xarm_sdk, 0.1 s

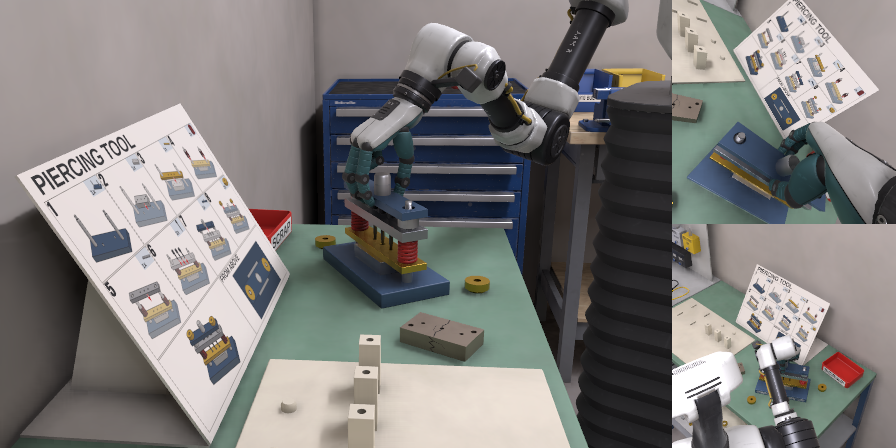R 525 -352 990, -2 0 -100, 86 -51 -2, 34, tips 15 22 124, 23 71 126, 6 71 126, -10 42 56, -22 42 51. Base. Camera 1341 159 1263, -77 -56 -31, -58 81 -2
arm.set_servo_cartesian([524.8, -351.7, 990.3, -178.9, 1.0, 59.7])
arm.set_gripper_position(300)
arm.move_thumb(15.3, 21.7, 124.3)
arm.move_index(23.2, 70.6, 125.6)
arm.move_middle(6.3, 70.6, 125.6)
arm.move_ring(-10.4, 42.3, 56.2)
arm.move_little(-21.9, 41.9, 50.8)
base.move(0.0, 0.0, 0.0)

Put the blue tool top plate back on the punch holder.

arm.set_servo_cartesian([524.6, -351.7, 990.3, -179.0, 0.9, 59.6])
arm.set_gripper_position(169)
arm.move_thumb(18.0, 55.7, 112.9)
arm.move_index(21.4, 52.3, 120.4)
arm.move_middle(5.2, 53.4, 119.1)
arm.move_ring(-10.6, 42.5, 55.9)
arm.move_little(-21.5, 41.9, 50.7)
